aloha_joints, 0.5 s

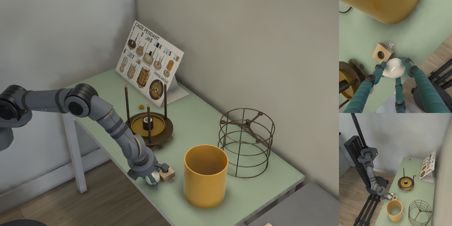R joints 40 14 68 75 26 47 98, 551 -411 39, 37 19 -91, -21 -94 -28, 57. Torso joints 778. Base. Camera -101 -1406 1333, 46 62 -63, 80 -60 -1
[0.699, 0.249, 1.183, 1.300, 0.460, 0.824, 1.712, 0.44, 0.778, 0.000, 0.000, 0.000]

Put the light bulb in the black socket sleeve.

[0.603, 0.430, 0.830, 1.842, 0.823, 0.753, 0.887, 0.41, 0.778, 0.000, 0.000, 0.000]
